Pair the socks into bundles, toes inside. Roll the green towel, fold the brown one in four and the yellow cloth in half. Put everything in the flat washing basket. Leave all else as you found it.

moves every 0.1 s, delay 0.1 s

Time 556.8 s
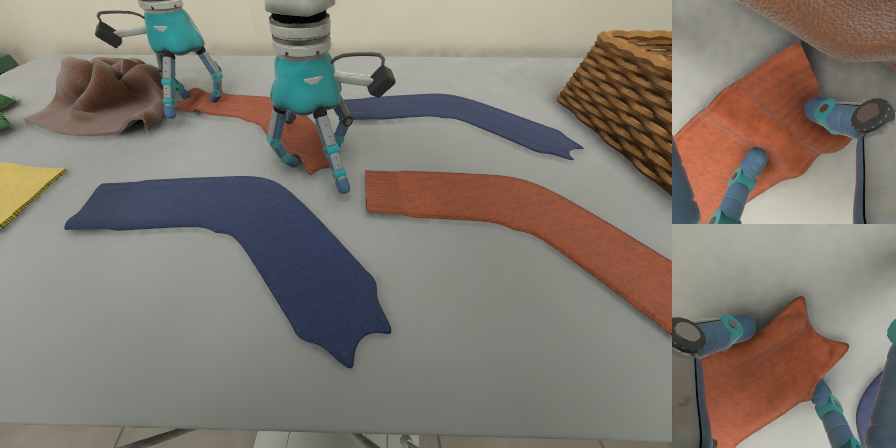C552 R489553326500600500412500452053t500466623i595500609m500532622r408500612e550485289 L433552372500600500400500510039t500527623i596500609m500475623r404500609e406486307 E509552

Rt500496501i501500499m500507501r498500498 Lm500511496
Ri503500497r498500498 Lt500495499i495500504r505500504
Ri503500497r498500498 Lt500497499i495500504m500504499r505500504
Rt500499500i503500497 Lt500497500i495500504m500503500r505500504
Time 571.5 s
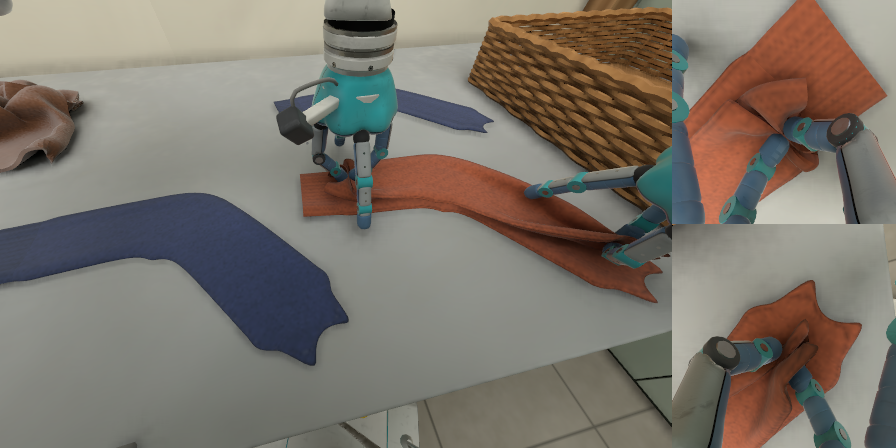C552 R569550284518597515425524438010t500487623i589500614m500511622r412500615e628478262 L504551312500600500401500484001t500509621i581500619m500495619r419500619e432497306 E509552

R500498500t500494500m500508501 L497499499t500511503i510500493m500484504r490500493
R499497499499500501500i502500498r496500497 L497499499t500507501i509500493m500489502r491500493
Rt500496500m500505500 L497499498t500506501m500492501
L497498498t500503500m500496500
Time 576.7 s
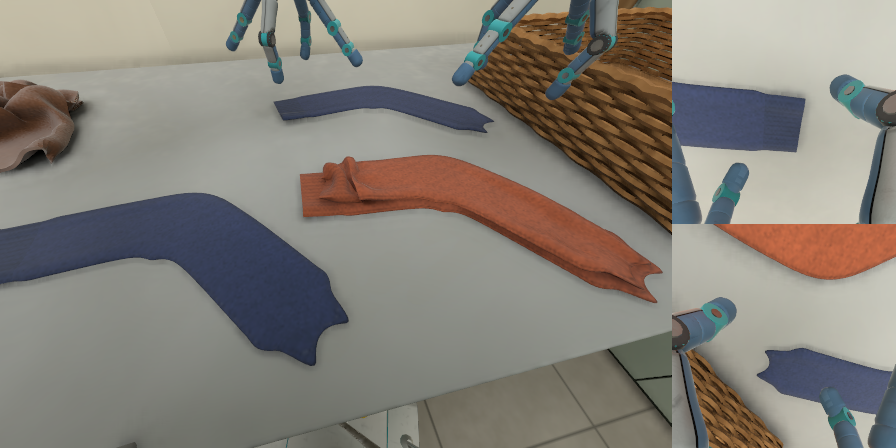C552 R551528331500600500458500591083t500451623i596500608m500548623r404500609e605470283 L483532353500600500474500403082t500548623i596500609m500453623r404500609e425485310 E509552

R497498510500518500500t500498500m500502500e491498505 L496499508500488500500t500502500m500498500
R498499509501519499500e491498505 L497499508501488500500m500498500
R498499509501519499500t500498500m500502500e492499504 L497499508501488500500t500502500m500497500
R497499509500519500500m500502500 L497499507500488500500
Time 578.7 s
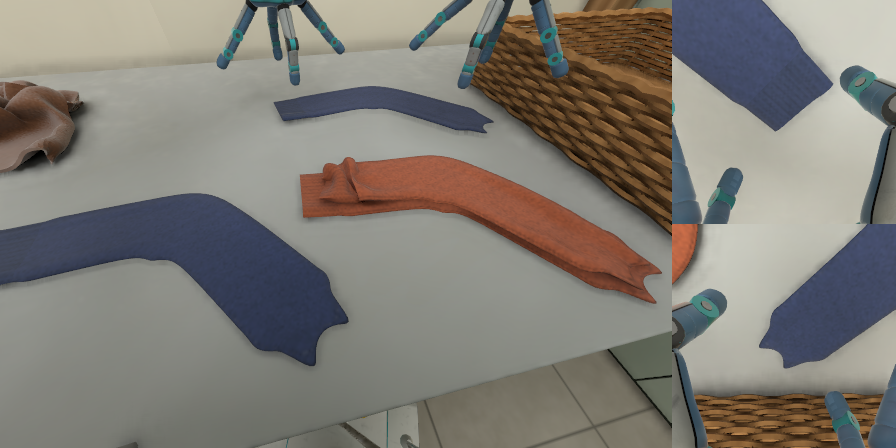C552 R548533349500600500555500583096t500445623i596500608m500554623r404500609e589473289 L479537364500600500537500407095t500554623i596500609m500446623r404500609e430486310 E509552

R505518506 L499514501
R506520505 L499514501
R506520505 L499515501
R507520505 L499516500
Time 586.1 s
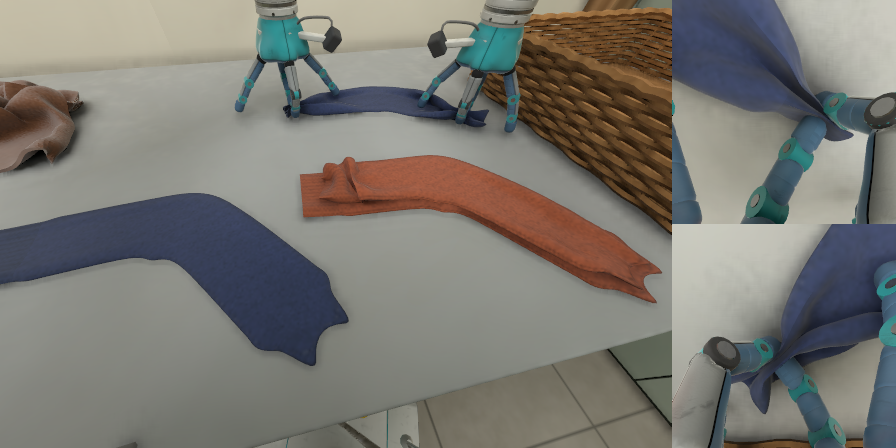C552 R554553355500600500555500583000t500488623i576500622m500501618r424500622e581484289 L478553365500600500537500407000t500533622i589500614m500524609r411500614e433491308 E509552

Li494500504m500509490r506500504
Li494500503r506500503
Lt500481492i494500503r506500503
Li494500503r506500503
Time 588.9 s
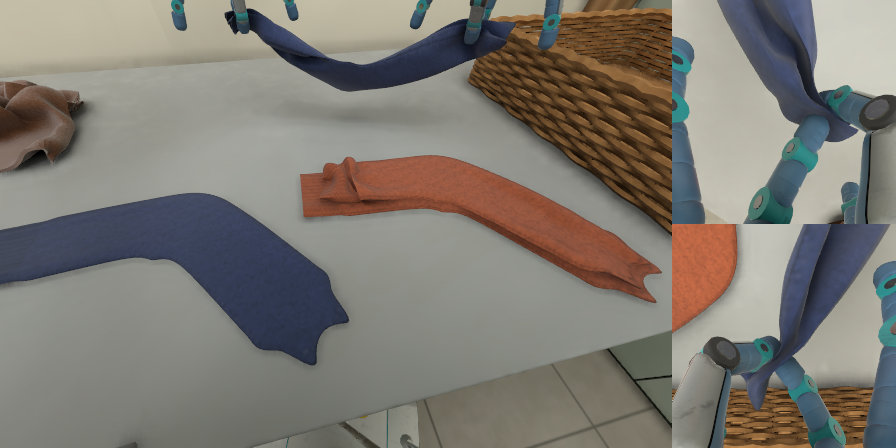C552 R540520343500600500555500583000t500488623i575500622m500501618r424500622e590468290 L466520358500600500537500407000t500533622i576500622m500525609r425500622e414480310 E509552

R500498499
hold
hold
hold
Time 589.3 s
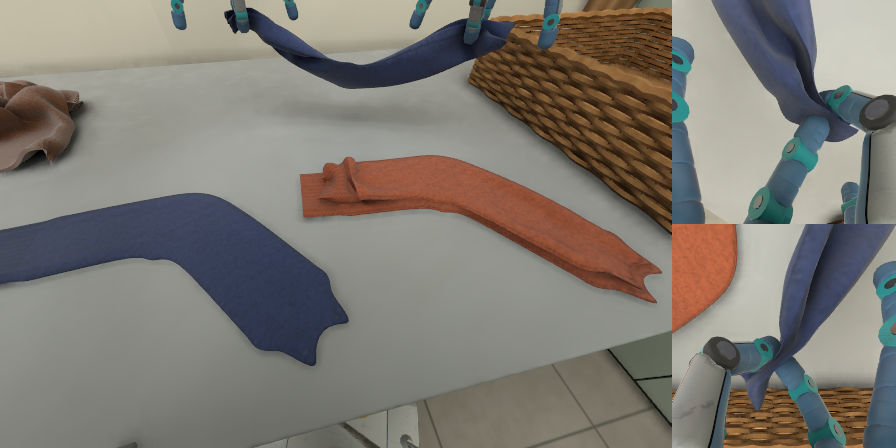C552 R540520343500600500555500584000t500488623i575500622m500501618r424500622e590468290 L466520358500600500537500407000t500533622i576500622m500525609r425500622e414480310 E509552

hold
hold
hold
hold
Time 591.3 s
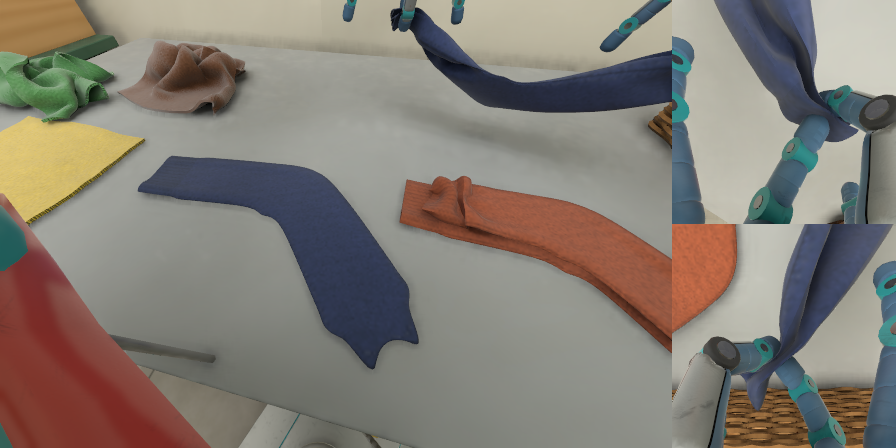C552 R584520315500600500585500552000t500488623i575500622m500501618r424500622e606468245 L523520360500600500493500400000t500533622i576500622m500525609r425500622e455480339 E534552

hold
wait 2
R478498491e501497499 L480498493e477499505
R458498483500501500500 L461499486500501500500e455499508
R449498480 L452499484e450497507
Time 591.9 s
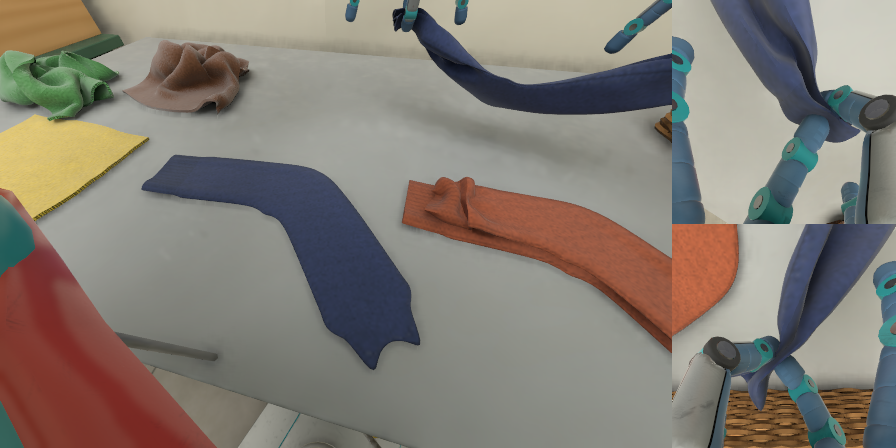C552 R578520312500600500586500551000t500488623i575500622m500501618r424500622e606467244 L518520358500600500493500400000t500533622i576500622m500525609r425500622e446480341 E534552

R452499481500501500500 L455499484500502500500e451492504
R456500482500502500500 L459499485e455490501
R458499483 L460499486500501500500
R459499483500501500500 L461499486499501500500
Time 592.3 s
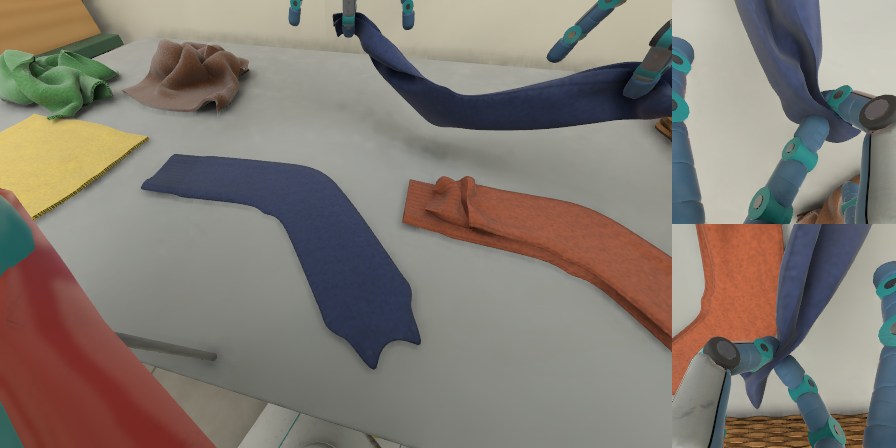C552 R561520305501600500587499549000t500488623i575500622m500501618r424500622e604467246 L502520353500600500490500400000t500533622i576500622m500525609r425500622e431477342 E534552

R461499484500501501500 L462499486499501500500
R464500485500501501500 L465499488500501500500
R465500486500502500500 L466500488500502500500
R468500486 L468500488
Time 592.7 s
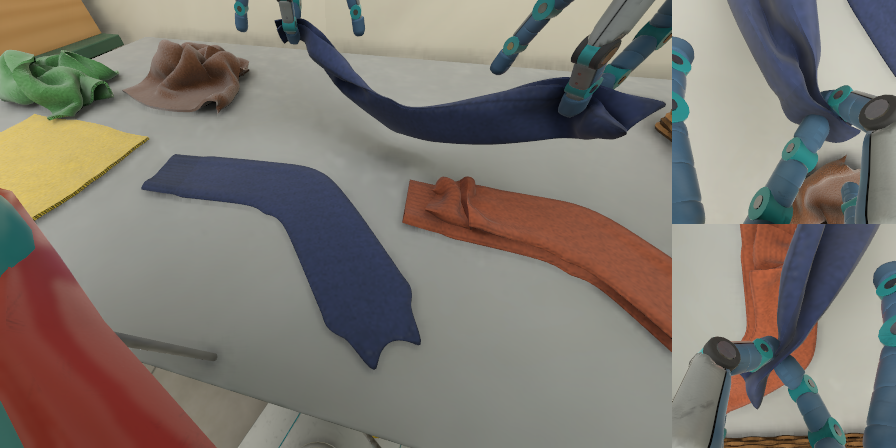C552 R542521297500600500588500548000t500488623i575500622m500501618r424500622e597469251 L484521346500600500489500401000t500533622i576500622m500525609r425500622e410475338 E534552

R470500486500501500500 L470500489
R472500487500501501500 L472500490500501500500
R474500488500501501500 L473500490500502500500
R477500489500501500500 L475500491
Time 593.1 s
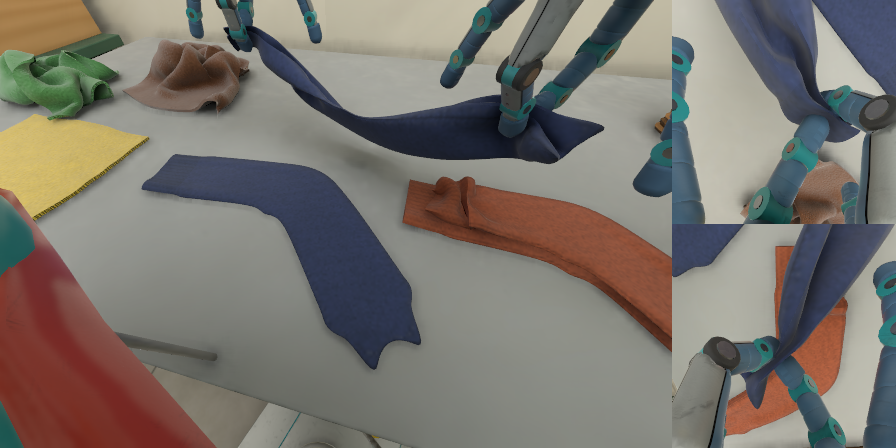C552 R531521292500600500589500546000t500488623i575500622m500501618r424500622e593470254 L472521342500600500487500401000t500533622i576500622m500525609r425500622e400472334 E534552

R479501490500501500500e488497507 L477501491499501500500
R482501490500502500500e489499506 L479501492
R484502491 L481502492500501501500e482493488
R486505492 L482505493500501501500
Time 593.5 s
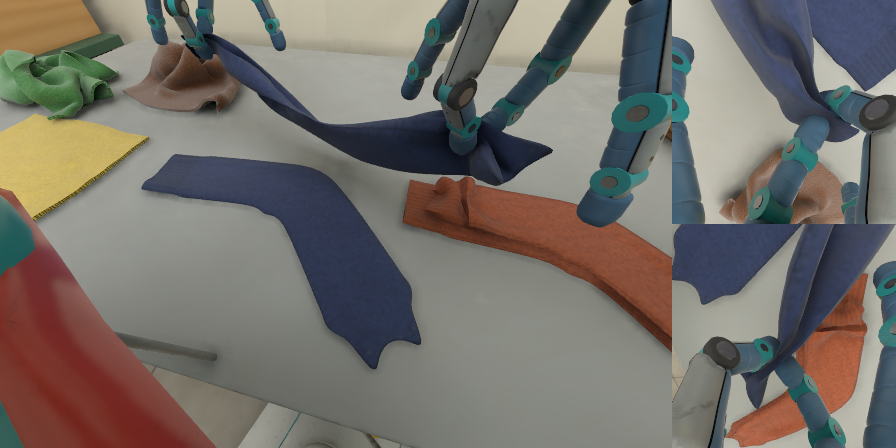C552 R521522287500600500590500544000t500488623i575500622m500501618r424500622e587470258 L461522338500600500485500401000t500533622i576500622m500525609r425500622e389466327 E534552

R488509492 L483509494500501500500
R490514493 L485514495
R491517494 L487517495
R492518494 L488517495
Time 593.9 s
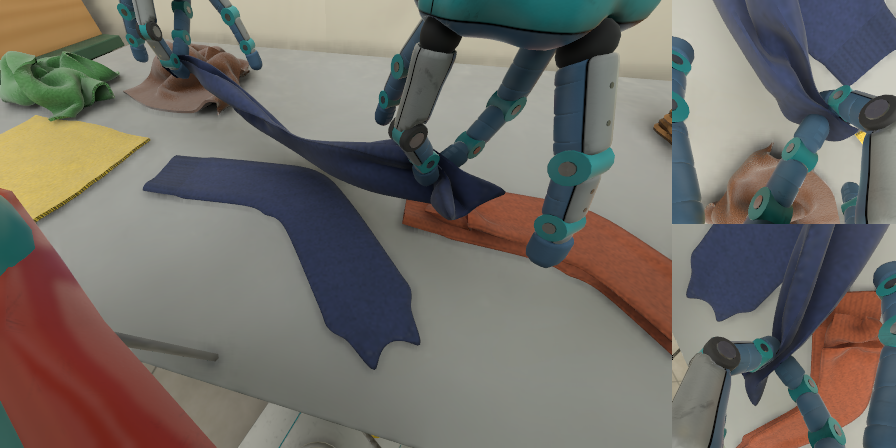C552 R517527284500600500590500544000t500488623i575500622m500501618r424500622e584473258 L455527336500600500484500401000t500533622i576500622m500525609r425500622e385464323 E534552

R493517494 L490517494
R493515493 L491515493
R493513493 L492513493
R494511492 L493511493
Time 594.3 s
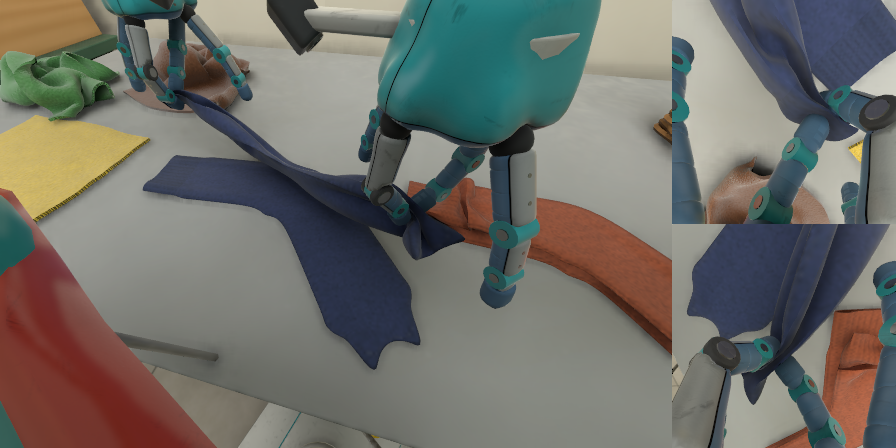C552 R513536281500600500590500544000t500488623i575500622m500501618r424500622e581479258 L451535333500600500484500401000t500533622i576500622m500525609r425500622e381464320 E534552

R494510492 L494511493
R494510492 L494510493
R494510492 L495509493
R495509492 L495509493
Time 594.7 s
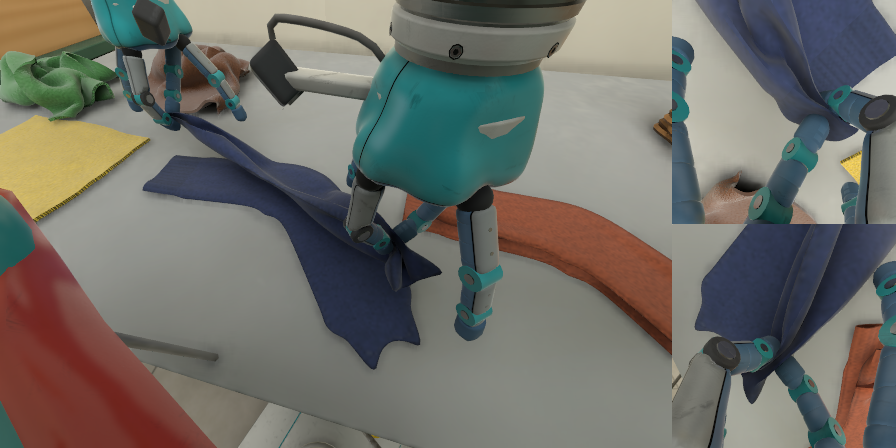C552 R511540279500600500590500544000t500488623i575500622m500501618r424500622e580481258 L448540331500600500484500401000t500533622i576500622m500525609r425500622e380465319 E534552

R496509493 L495509493
R496509494 L495509494
R496508494 L496508494
R496508494 L496507494
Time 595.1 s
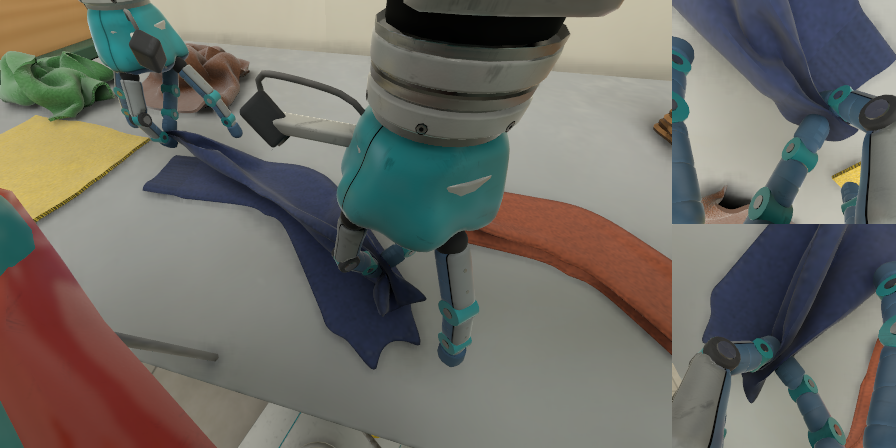C552 R509545275500600500590500544000t500488623i575500622m500501618r424500622e579485258 L446545328500600500484500401000t500533622i576500622m500525609r425500622e379466318 E534552

R496507494 L496507494
R496507494 L497507494
R497507495 L497507494
R498506495 L497506494
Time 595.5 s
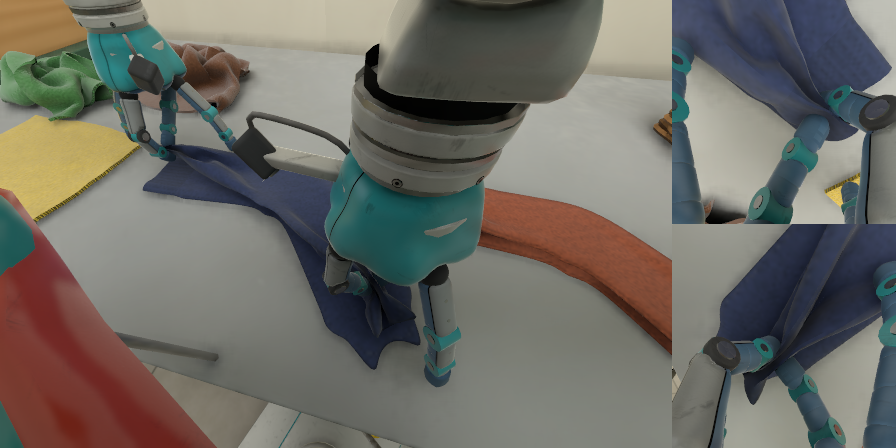C552 R507549273500600500590500544000t500488623i575500622m500501618r424500622e578488258 L445549325500600500484500401000t500533622i576500622m500525609r425500622e378467317 E534552

R498505496 L497505495
R498503497 L498503497
hold
hold
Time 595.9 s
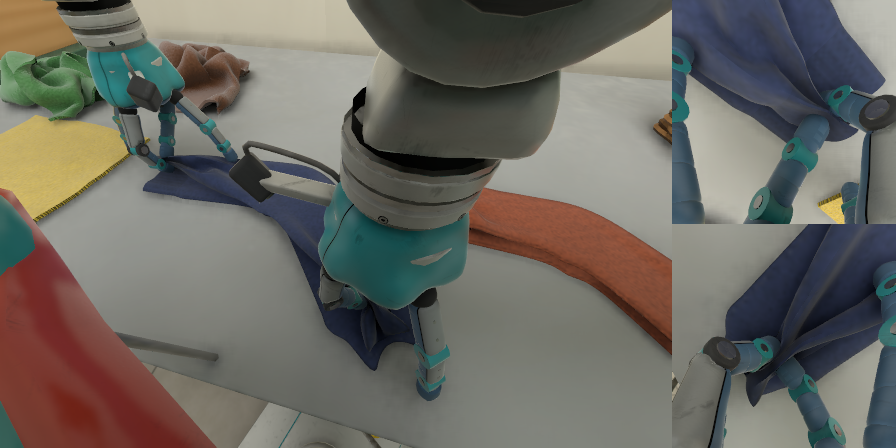C552 R507551272500600500590500544000t500488623i575500622m500501618r424500622e577489257 L444551324500600500484500401000t500533622i576500622m500525609r425500622e378468317 E534552

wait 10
Rt500522485m500479483 L500499499
Rt500517489i505500498m500485490r495500498 L500499498
Rt500506496i514500492m500501500r488500493
Rt500498499i516500490m500513504r485500490 L499499498
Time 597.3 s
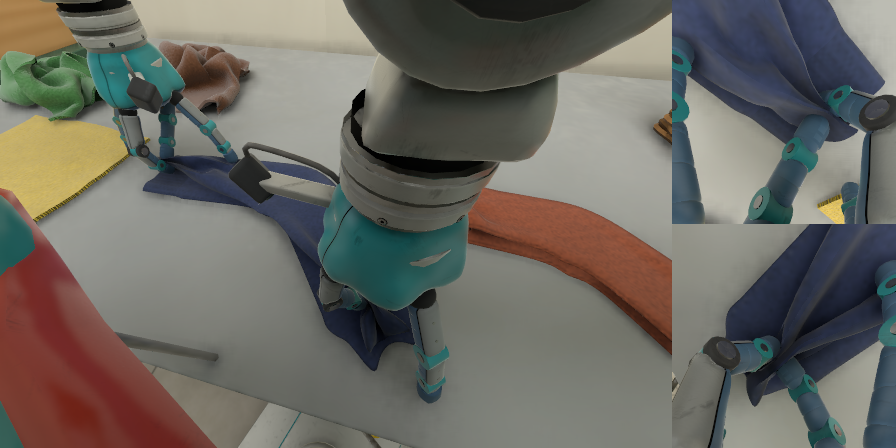C552 R507551272500600500590500544000t500487623i580500620m500501619r420500620e577489257 L444551324500600500484500401000t500533622i576500622m500525609r425500622e378468317 E534552

Rt500498500i514500490m500515505r488500492
Rt500493501i509500493m500518505r489500492 L499498499
Rt500495501i506500496m500510502r494500495 L500498498
Rt500494500m500507500r496500497
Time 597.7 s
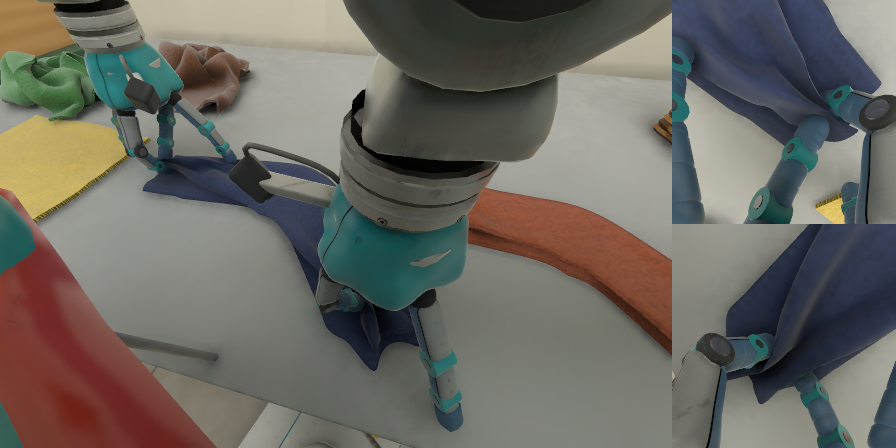C552 R507551272500600500590500544022t500483623i594500610m500518623r405500610e577489257 L444551323500600500484500401000t500533622i576500622m500525609r425500622e378468317 E534552

Rt500497500i502500499m500503500 L500499498
R500498500t500495500m500505500
Rt500496500 Lm500508491
Rt500495500m500505500 L499499498t500482493m500507492
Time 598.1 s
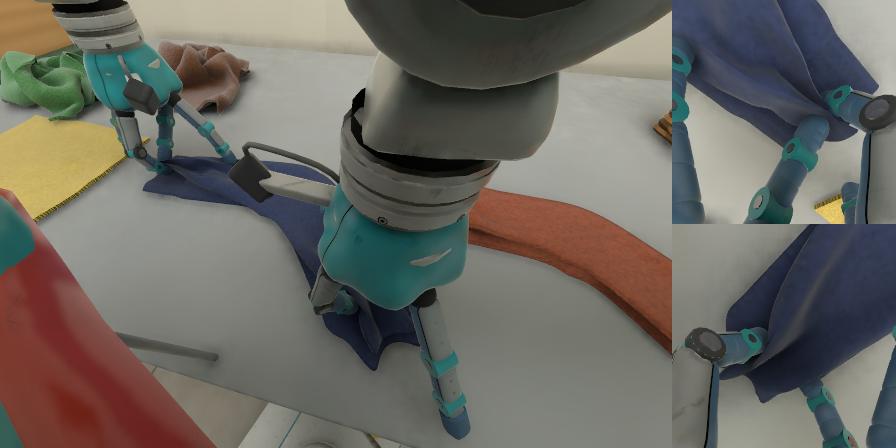C552 R507551272500600500590500544032t500477623i596500609m500523623r403500608e577489257 L444551323500600500484500401000t500533622i576500622m500525609r425500622e378468317 E534552

Lt500485494m500505495
Rt500495500i501500499m500505500 Lt500489496i499500500m500501499
L500498499t500490497i499500500m500498502
Rt500494500m500506500 L500498498t500491497i505500498m500487509r494500497
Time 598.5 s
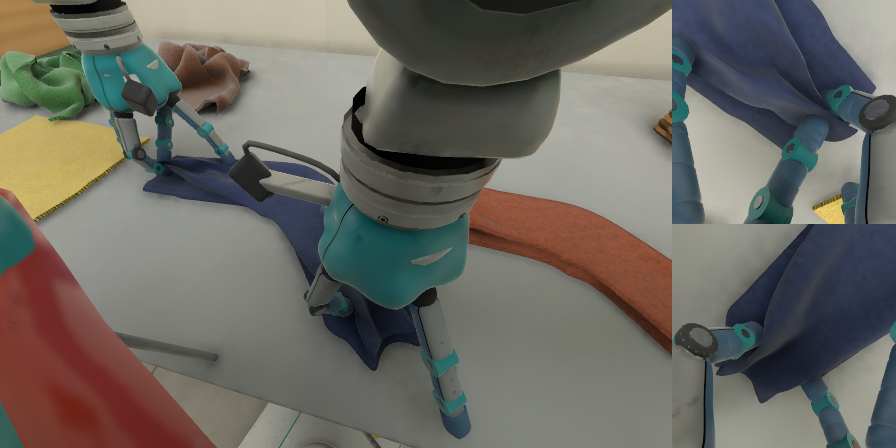C552 R507551272500600500590500544041t500473623i595500609m500527623r403500608e577489257 L444551322500600500484500401000t500533623i575500622m500525609r425500622e378468316 E534552

Rt500497500m500504500 Lt500497499i514500492m500464515r486500492
Rt500494500m500506500 L499499498t500501500i517500490m500447514
Rt500497500m500504500 Lt500503500i515500490m500448508r486500490
Rt500494500m500506500 Lt500506501i510500492m500463502r489500492
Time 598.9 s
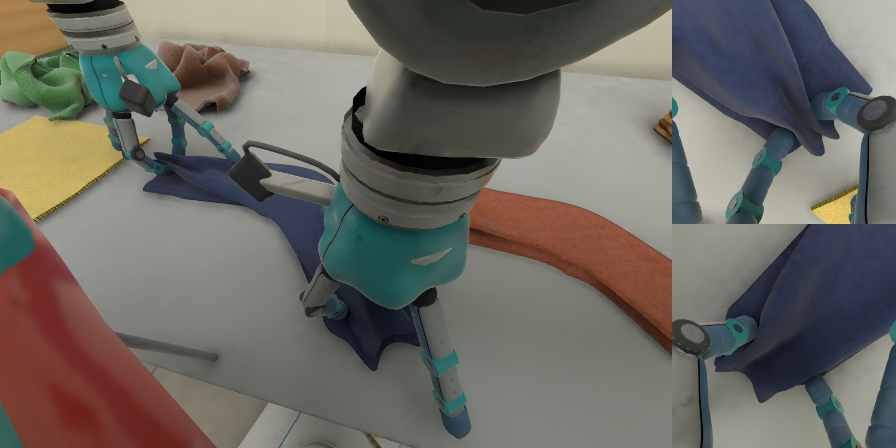C552 R507551272500600500590500544052t500467623i595500610m500532623r403500608e577489257 L444551322500600500484500401028t500532622i589500614m500491623r413500615e378468316 E534552

Rt500497500m500504500 L500499498t500506500m500476499
Rt500494500m500506500 Lt500505500m500488500
Rt500497500m500504500 Lt500518501m500505500
Rt500494500m500506500 L499499498t500511501i501500500m500520498r501500501
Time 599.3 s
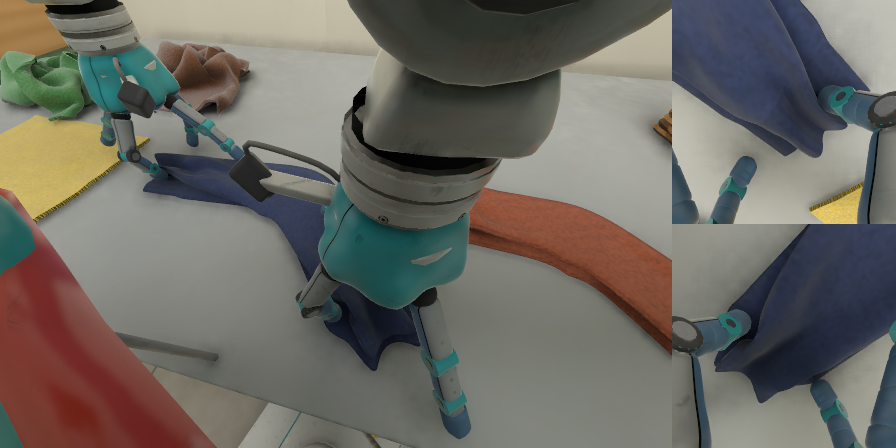C552 R507551272500600500590500544064t500461623i595500610m500539623r403500608e577489257 L444551321500600500484500401066t500542623i596500608m500462623r403500608e377468316 E534552

Rt500497500m500504500 Lt500502500i500500501m500494500r501500500
Rt500494500m500506500 Lt500497499i500500501m500485500
Rt500496500m500504500 L500498498t500495499m500485500r499500499
Rt500494500m500506500 Lt500503500m500488500r497500497
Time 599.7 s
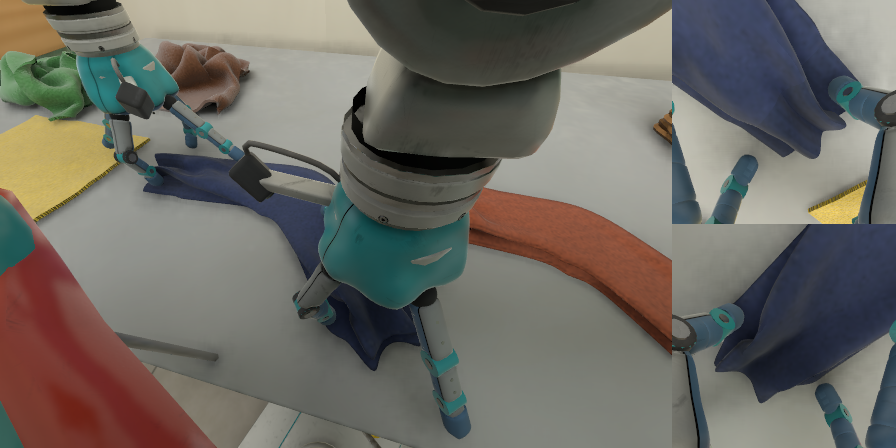C552 R507551272500600500590500544076t500455623i595500610m500544623r403500608e577489257 L443551321500600500484500401074t500545623i596500609m500458623r407500611e377467316 E534552

Rt500497500m500504500 Lt500502500i501500499m500495500r497500497
Rt500494500m500506500 L499499499t500507500m500492500r497500497
R499498499 L499498498r498500498
R499494499 L500494498r498500498
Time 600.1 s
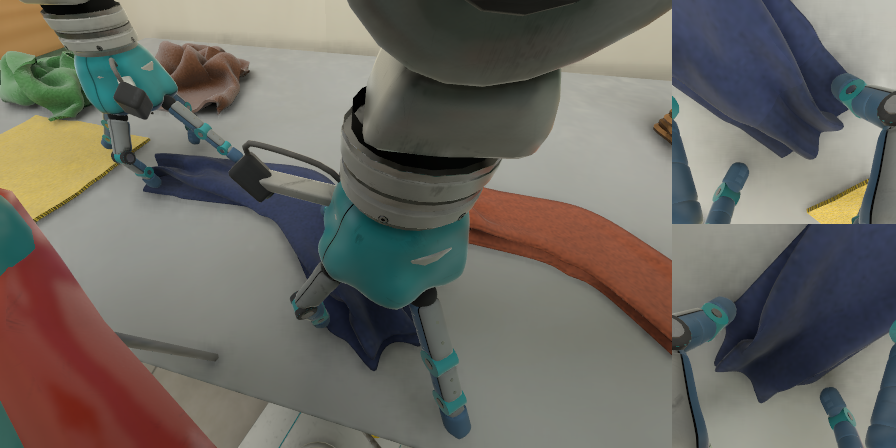C552 R507551272500600500590500544087t500449623i595500610m500550623r403500608e577489257 L443550320500600500484500401087t500550623i595500610m500450623r406500611e377467316 E534552

R500489499 L500490499
R500487500 L500487500r498500498
R500488500 L500488500r498500498
R500492500 L500492499
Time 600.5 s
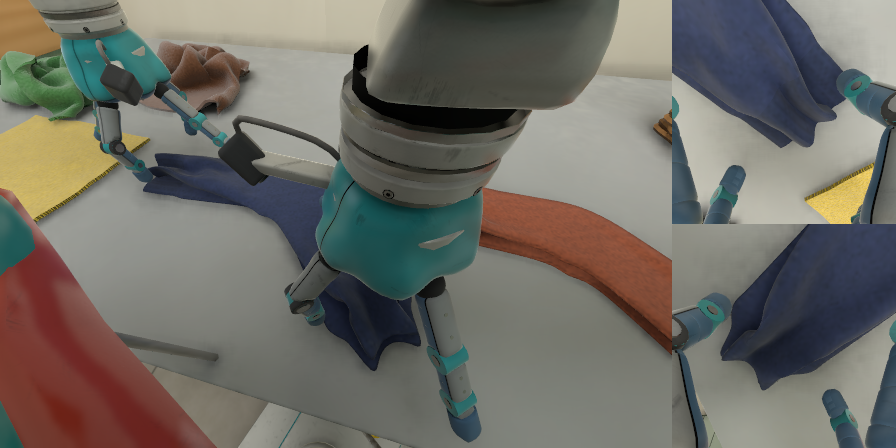C552 R506547272500600500590500544089t500448623i595500610m500551623r403500608e577487258 L443547320500600500484500401090t500552623i595500610m500449623r407500612e377464316 E534552

Lr498500498
Lr498500498
Lr496500496
hold
R500496499 L500496500
R500490499e500496498 L500490500e499492499
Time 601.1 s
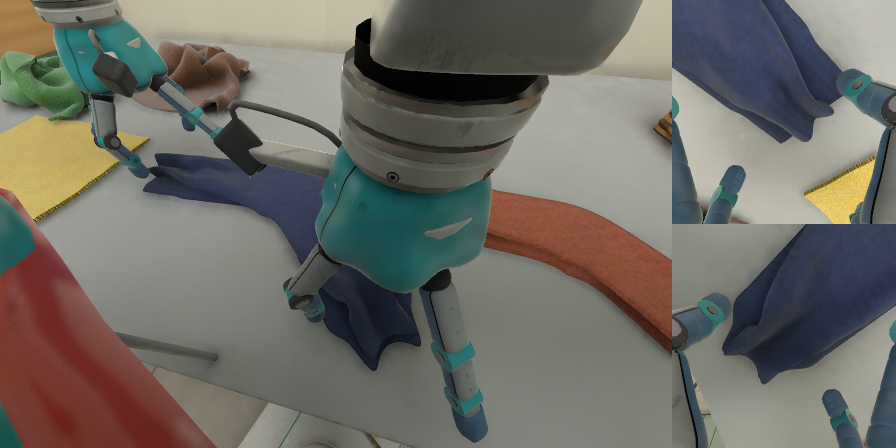C552 R507546272500600500590500544089t500448623i595500610m500551623r403500608e578486258 L443545320500600500484500401090t500552623i595500610m500449623r408500612e377463316 E534552

R500483500e499493496 L500483500e499487499
R499478500e499490495 L499477500e498483498
R499474499e499488496 L499474499e498479498
R500474499e499486497 L500474499e499478498
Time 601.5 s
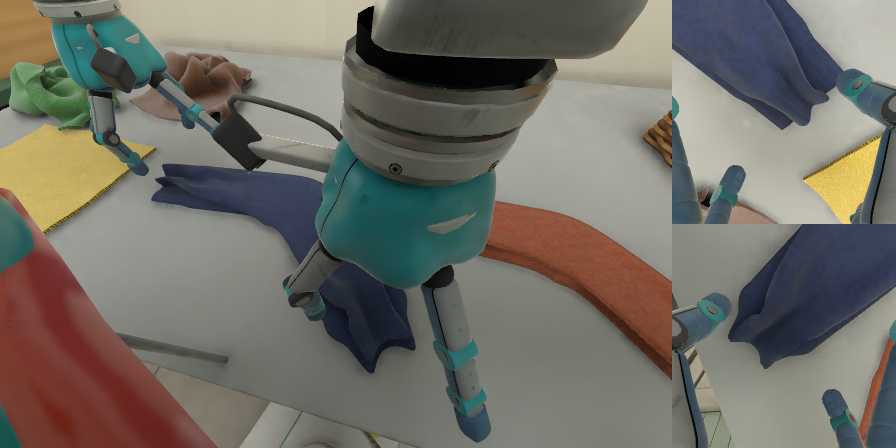C552 R507545272500600500590500544089t500448623i595500610m500551623r403500608e578489257 L443545320500600500484500401090t500552623i595500610m500449623r408500612e377463315 E534552

R500479499e499487497 L500479499e499483499
R500480500e499487497 L499480500e499484499
R499481500e499486497 L499481500e499484499
R500480499e499485497 L500480500e499483499
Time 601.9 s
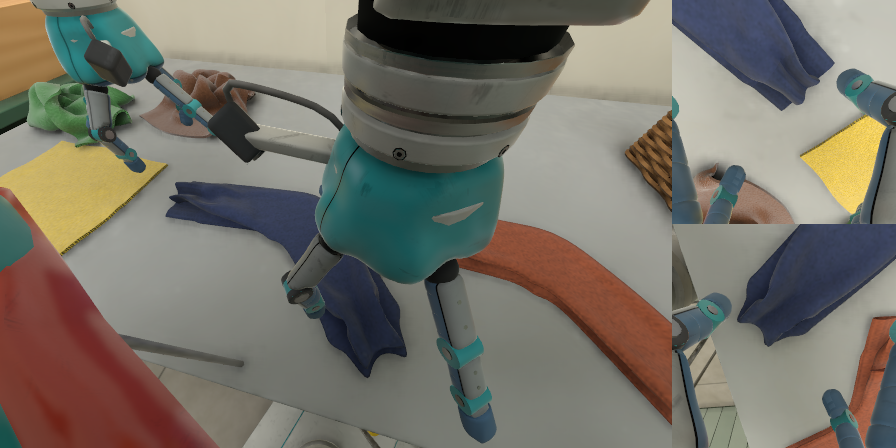C552 R507543272500600500590500544090t500448623i595500610m500551623r403500608e577491256 L443543320500600500484500401090t500552623i595500610m500449623r408500612e376463315 E534552

R500479499e499485497 L500479499e499482499
R500478499e499485497 L500478499e499482499
R499479500e498485497 L500478499e499482499
R499478500e498485497 L500478500e500481500
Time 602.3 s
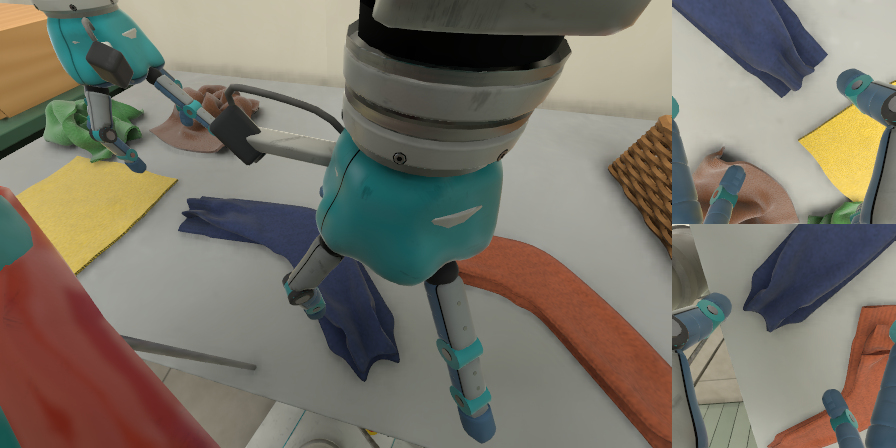C552 R507544272500600500590500544090t500448623i595500610m500551623r403500608e577493254 L443544320500600500484500401090t500552623i595500610m500449623r408500612e376463314 E534552

R500478499e498486497 L500479500e500481500
R500478499e499487497 L500479499e499482499
R500480499e498488497 L499480499e499483499
R499482499e498490496 L499481499e499484499
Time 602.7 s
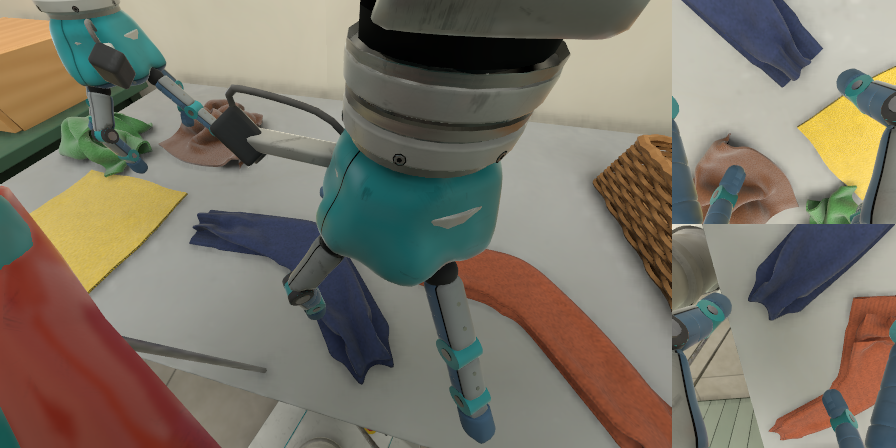C552 R507544272500600500590500544090t500448623i595500610m500551623r403500608e577496253 L444544320500600500484500401090t500552623i595500610m500449623r408500612e376465314 E534552

R500485500e497492495 L500484500e499488500
R500490500e497497494 L500490500e500494500
Re498502496
hold
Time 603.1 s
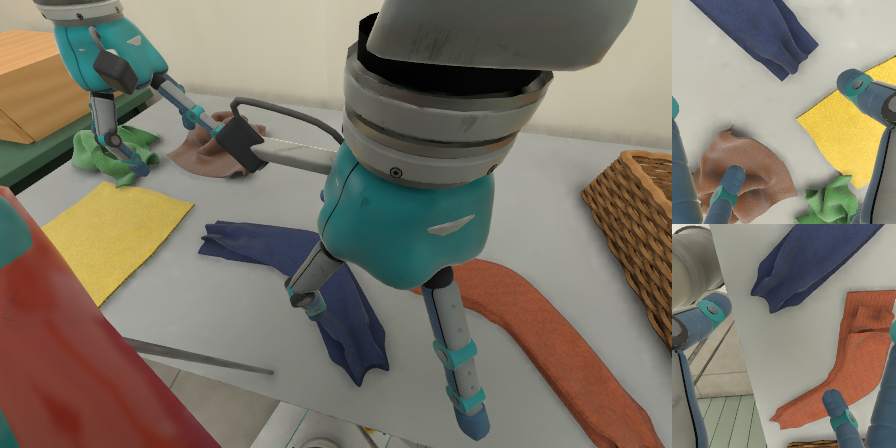C552 R507546272500600500590500544090t500448623i595500610m500551623r403500608e575502251 L443546320500600500484500401090t500552623i595500610m500449623r408500612e376468314 E534552

hold
hold
hold
E494504
E475515
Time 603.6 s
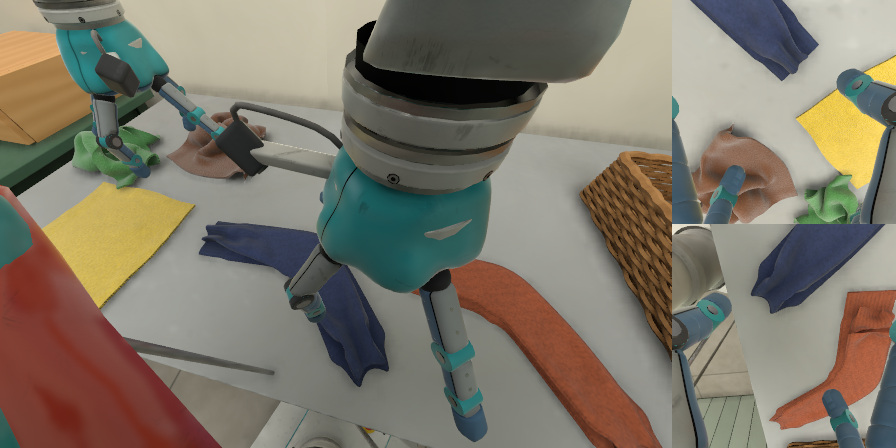C552 R507546272500600500590500544090t500448623i595500610m500551623r403500608e575502251 L443546320500600500484500401090t500552623i595500610m500449623r408500612e376467314 E534552

E453528
E442535
E453528
hold
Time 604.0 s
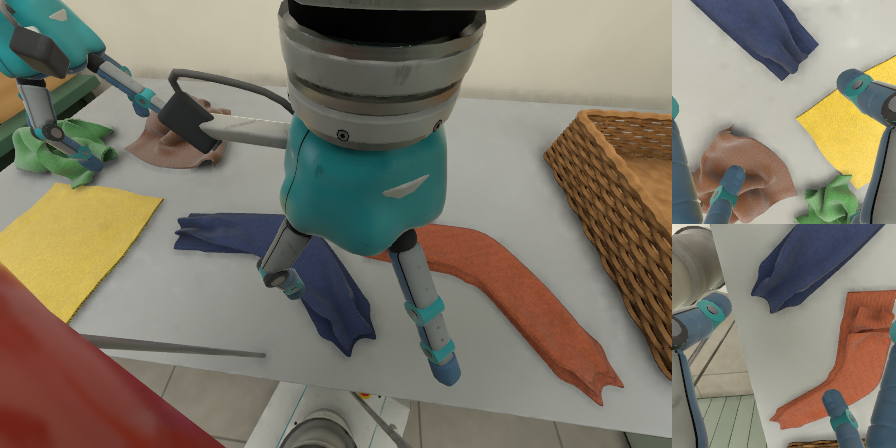C557 R500544274500600500582500557090t500448623i595500610m500551623r403500608e572500263 L431544312500600500499500400090t500552623i595500610m500449623r408500612e365466295 E526557

hold
hold
hold
L500499499
